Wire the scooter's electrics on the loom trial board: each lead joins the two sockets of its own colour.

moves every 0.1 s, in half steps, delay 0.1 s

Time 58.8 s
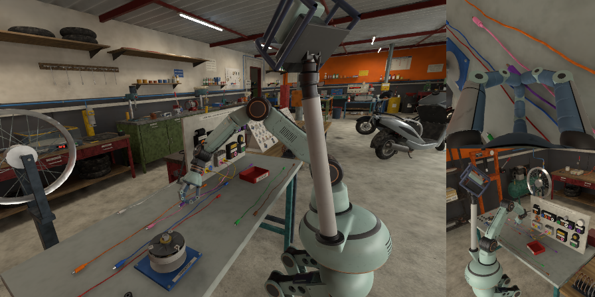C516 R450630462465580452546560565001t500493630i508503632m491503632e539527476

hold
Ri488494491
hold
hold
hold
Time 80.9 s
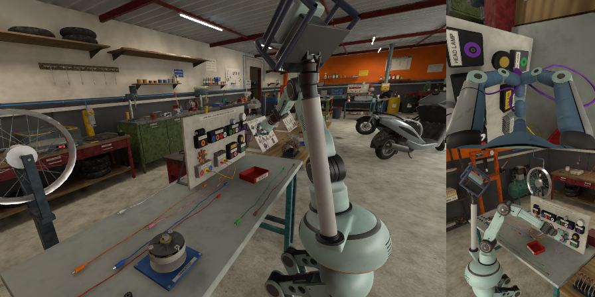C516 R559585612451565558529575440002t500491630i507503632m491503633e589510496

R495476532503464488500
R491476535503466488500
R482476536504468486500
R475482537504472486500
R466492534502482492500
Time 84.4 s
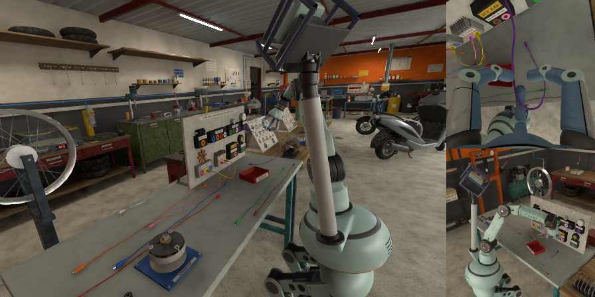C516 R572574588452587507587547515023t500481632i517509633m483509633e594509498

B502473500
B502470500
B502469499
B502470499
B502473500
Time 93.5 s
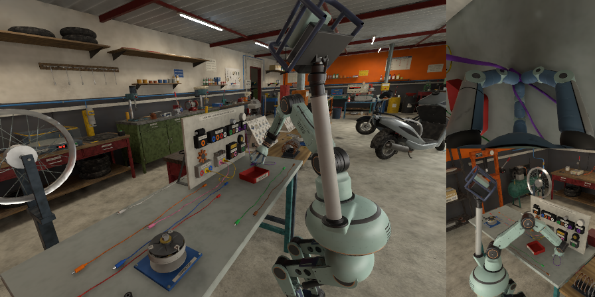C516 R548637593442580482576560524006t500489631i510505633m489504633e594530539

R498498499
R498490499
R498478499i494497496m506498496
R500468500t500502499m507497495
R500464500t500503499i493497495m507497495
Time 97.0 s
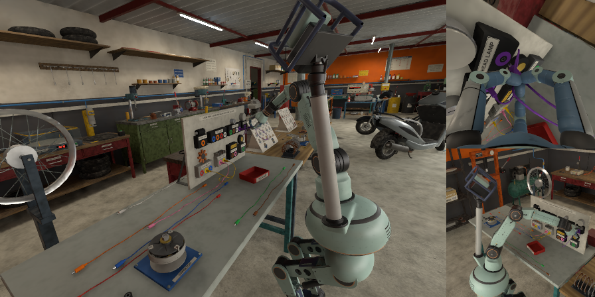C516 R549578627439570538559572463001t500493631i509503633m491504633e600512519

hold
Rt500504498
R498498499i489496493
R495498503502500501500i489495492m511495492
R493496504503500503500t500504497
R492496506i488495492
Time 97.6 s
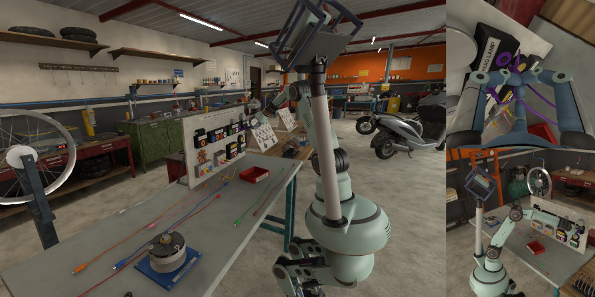C516 R548577627439569539558572464001t500494631i509503633m491504633e599512519

R492496506501502502500t500505497
R490498506i488495491m512495491
R490500506
R490500506
R490500506i487494491
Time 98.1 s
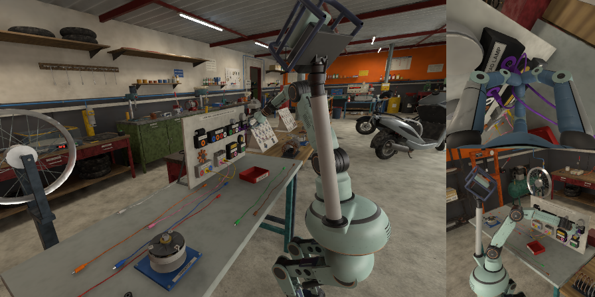C516 R546577628438568540557574464001t500494631i509503633m491504633e599513520

R490500508t500506496i487494490m513494490
R487500509
R485500508
R483502508
R483502510
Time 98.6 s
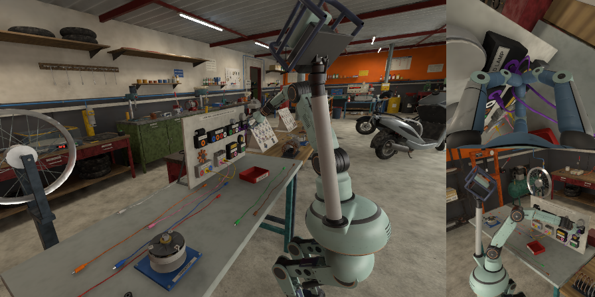C516 R544577630438568540557574464001t500495630i509504633m491505633e598514521

R485500510
R480502513
R477502515
R475502516
R472502517
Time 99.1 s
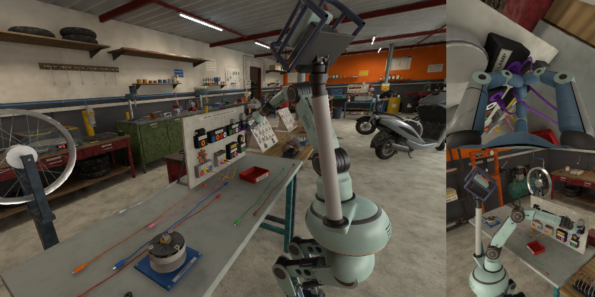C516 R543577630438568540557573464002t500497629i508507632m490507632e598514522

R469502521t500502498
R495504503500500500500
hold
hold
hold
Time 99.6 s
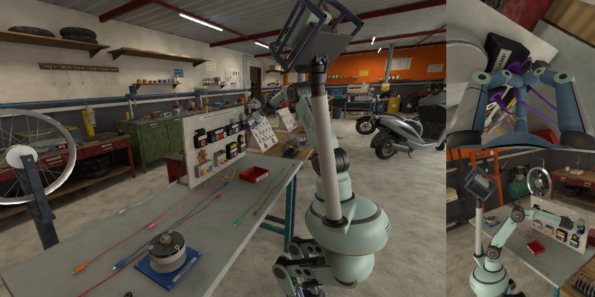C516 R544577630438568540557573463001t500496629i509506633m491506633e598514522

hold
hold
R496502501
R501502496
hold
R501500498
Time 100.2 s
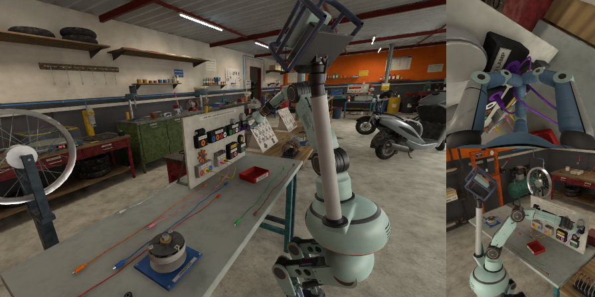C516 R544577630438568540557573463001t500495630i509504633m491505633e598513521

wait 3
R498500499
R498500501t500498499i494498494m505498494
Rt500485503i508505498m492506498
Rt500476502i517511499m483511499
Rt500476503i519512501m481512501
Rt500487500i513508501m487507501
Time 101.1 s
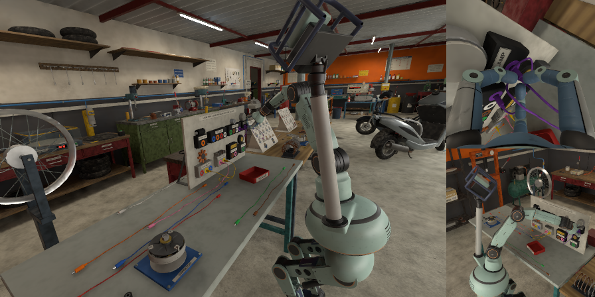C516 R544577630438568540557573463028t500478632i518510632m481511632e598514521

R500498500t500491502
R502500499500500500500t500495501m499501500
R505496495
R505494495t500497501
R513488491t500501500
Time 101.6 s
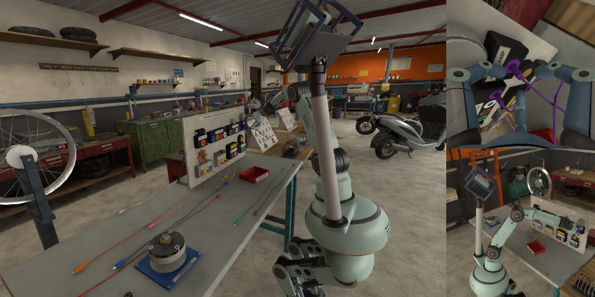C516 R545576629438567540557574464049t500466633i528516633m473516632e598513520

R520484487t500502499
R528478483t500503499
R535476478
R542472474
R543474472
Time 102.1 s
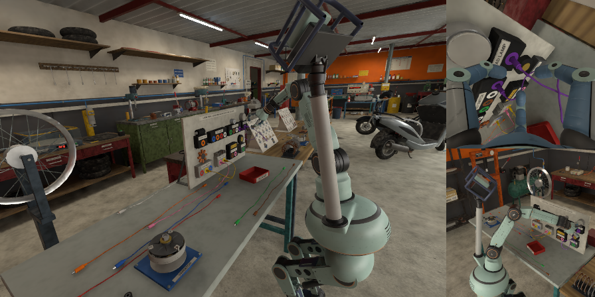C516 R552571625438567540557574464047t500468632i528516633m473516632e601508514

R528484483
R508494494
R500500500
hold
hold
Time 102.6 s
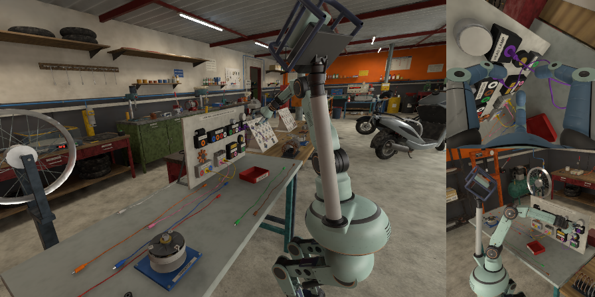C516 R557568621438568540557574464047t500469632i528516633m473516632e602507511

hold
hold
R502500501
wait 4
R500502500i499499500m501499500
R500510492499506504500t500511500i490494500m510494500
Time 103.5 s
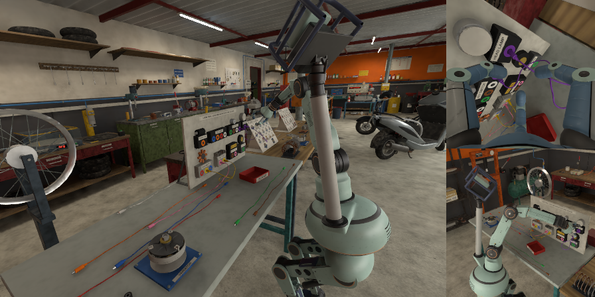C516 R557568621438568540557574464047t500469632i528516633m473516632e602507511

R498518483496514507500
R499526475494520509500t500506500i491495500m506496500
R498534468494526509500t500503500m504497500
R497540464494528509500t500502500
R498542462491530510500m502499500
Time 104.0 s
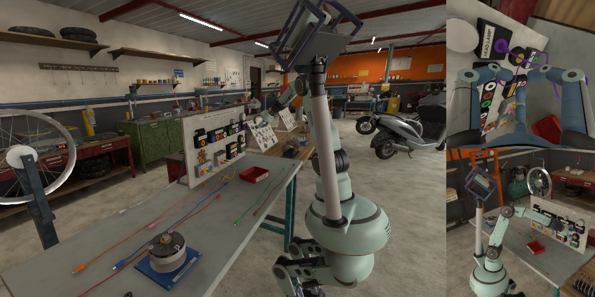C516 R557577613443565550540576448024t500480632i517510633m483510633e602504502

R498544460492532508500t500500499i497499499m503499499
R499546458492532506500t500503498i494496496m507497496
R497548458490532506500t500501500i501500500m500501500
R496550455491532504500i502501501m498501501
R496550455491532502500
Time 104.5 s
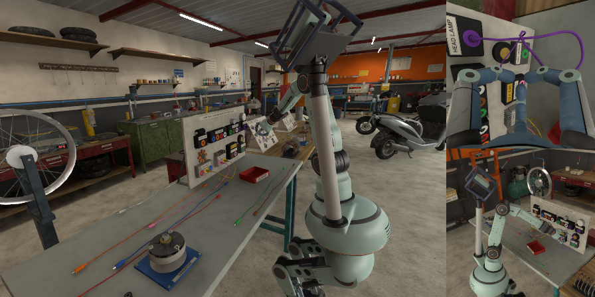C516 R556588603454566560519573434020t500481632i515508632m485509632e602501493

R498552454490532499500t500500501
R498550456490530499500
R496548460490528497500
R497540466491522495500
R497532472493516496500
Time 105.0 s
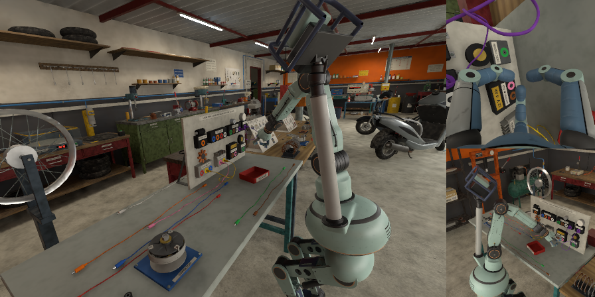C516 R556602591474572564501567425021t500481633i516509632m484509632e601500490

R500518485
hold
R500504500500500500500
R500502500
hold
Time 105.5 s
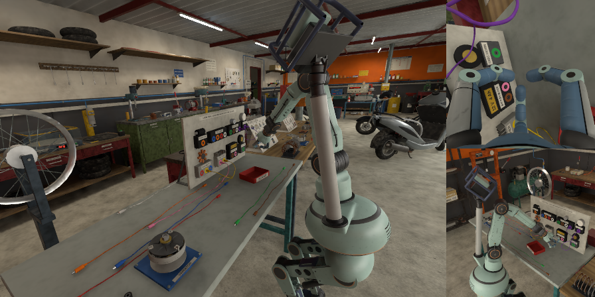C516 R556603590476573564500566425021t500481633i516509632m484509632e601500490

hold
hold
B499502500
B498506500
B497511500
B496515499
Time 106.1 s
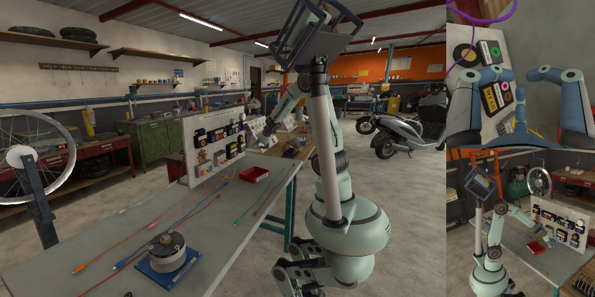C516 R555603588475573564500566425021t500481633i516509632m484509632e600500488

B494518499
B493522500
B492526500
B491529500
B491531500
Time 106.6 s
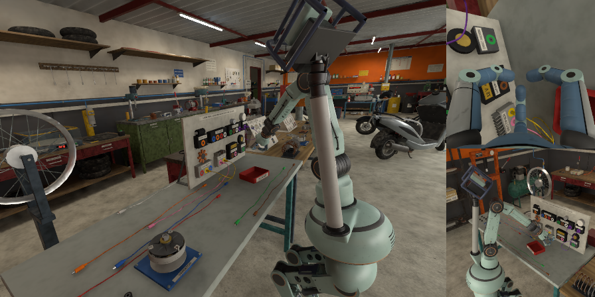C516 R550603574476573564500566425021t500481633i516509632m484509632e594500476

B490534500
B490535500
B489536500
B489537500
B489538500
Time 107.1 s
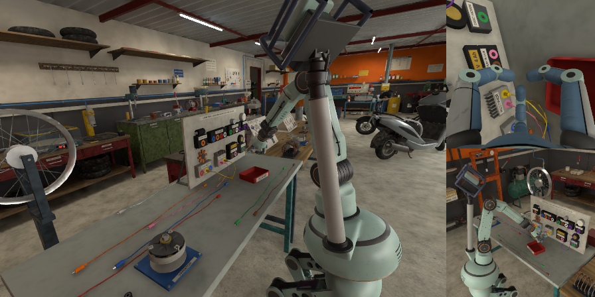C516 R541603555476573564499566425021t500481633i516509632m484509632e586500457

B489538500
B489537500
B489536500
B490534500
B490532500
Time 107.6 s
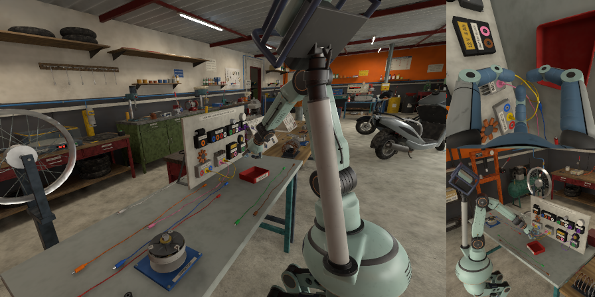C516 R534603538476573564499566425021t500481633i516509632m484509632e578500438

B491529500
B492526500
B493523500
B494520499
B495516499
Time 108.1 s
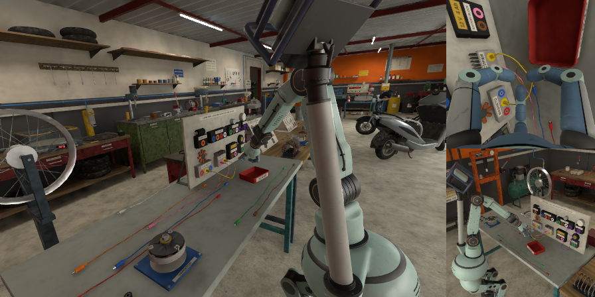C516 R527603524476573564499566425021t500481633i516509632m484509632e572500425

B497512500
B498509501
hold
hold
hold
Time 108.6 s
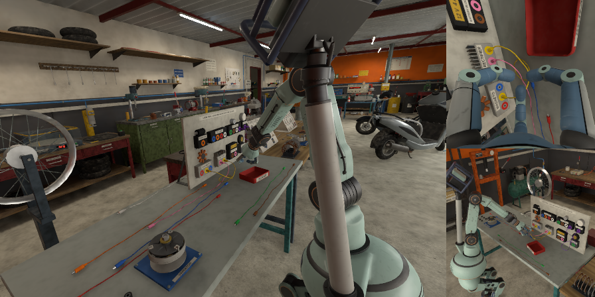C516 R526603521476573564499566425021t500481633i516509632m484509632e570500421

R491504494500506500500
R481508485499514498500
R473512476497522497500
R468516473497526497500
R462518471495530495500
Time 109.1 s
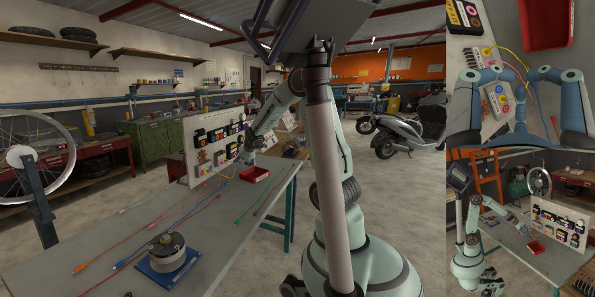C516 R521606517487574566489565425021t500481633i516509632m484509632e568501422

R460520471493532494500
R460522471494530492500
R460522472494530492500
R458524478492532492500
R459526483492532492500
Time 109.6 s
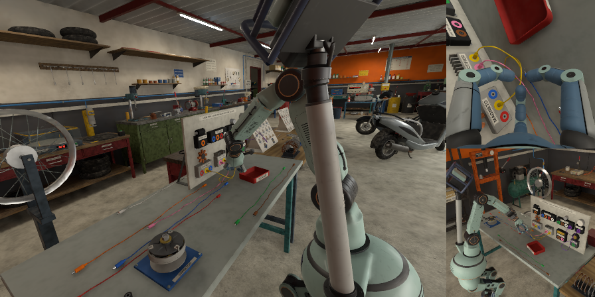C516 R510612508515578561470562427021t500481633i516509632m484509632e556506429

R456532488492530492500
R452536493492530492500
R448542507493524494500
R447548519497516497500
R458544524498510499500
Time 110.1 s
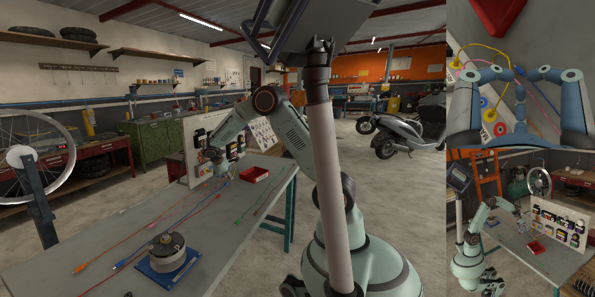C516 R498622509531580551458560432021t500481633i516509632m484509632e538520438

R469534523
R486516513
hold
hold
hold
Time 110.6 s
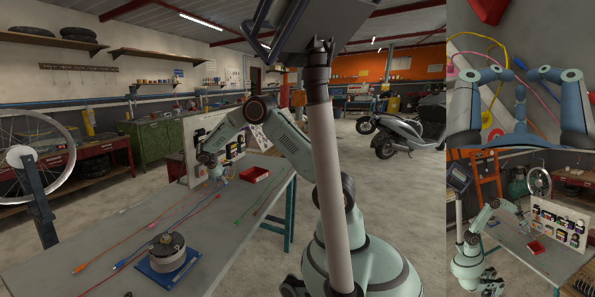C516 R494627511532580551457560432021t500481633i516509632m484509632e534525441

hold
R498498501
hold
R498500499
hold
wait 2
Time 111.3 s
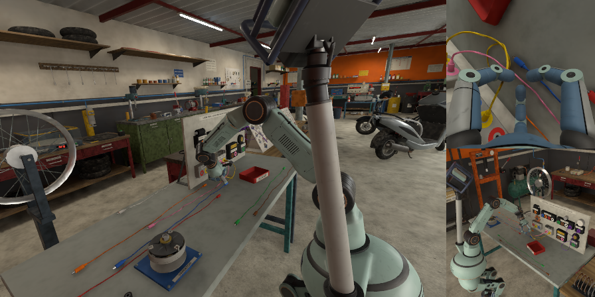C516 R494626512532580551457560432021t500481633i516509632m484509632e533525441

R508514510
R513528520500498500500
R516534525
R515530523
R508528515
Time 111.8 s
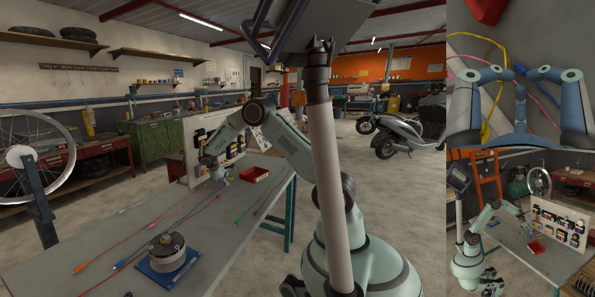C516 R497634517532580551458560432021t500481633i516509632m484509632e533528445

R502524507
R499518502
R500512500
R501506498
hold
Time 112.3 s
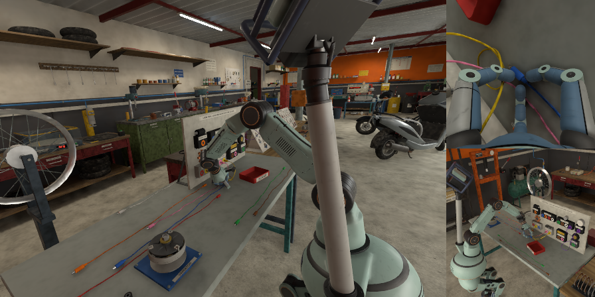C516 R497637517531580551458560432021t500481633i516508632m484508632e531529446

R500504500501500498500
Ri501502501m500502501
hold
Rt500505500i496499501m504499501
hold
R502506501t500505500m505499500
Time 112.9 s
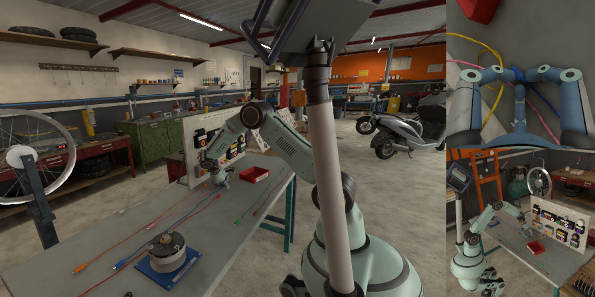C516 R497637517532580551458560432014t500485633i513507633m486507633e531530446

Rt500505500i495498500m505498500
R502506501t500504500i495498500m505498500
Rt500505500i495498500m505499500
R500508500t500499500i495498500m502500500
R500508500500500500500t500502499i497499498m503499498
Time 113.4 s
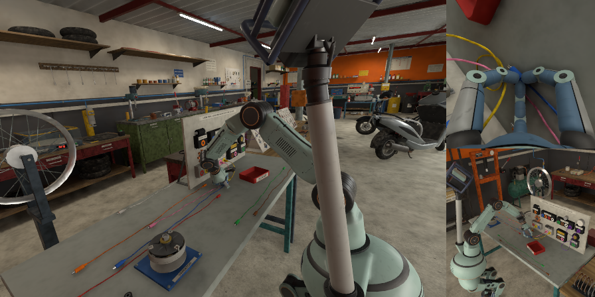C516 R497637517532580551458560432007t500488633i509505634m490505633e531530446

Rt500504497i494497495m506498496
hold
R501506502i494498496
R501502502t500504499m507498496
R501498502i493497495
R502488501t500503499i492497495m508497495
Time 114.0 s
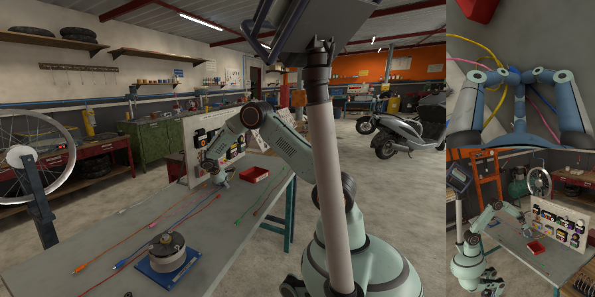C516 R497637517532580551458560432004t500491630i509504633m490504633e531530446

R500478500
R500468500t500503499i491496494m509496494
R500464500t500504498i490496493m510496493
R500476500
R500492500t500505498i489495492m511495492
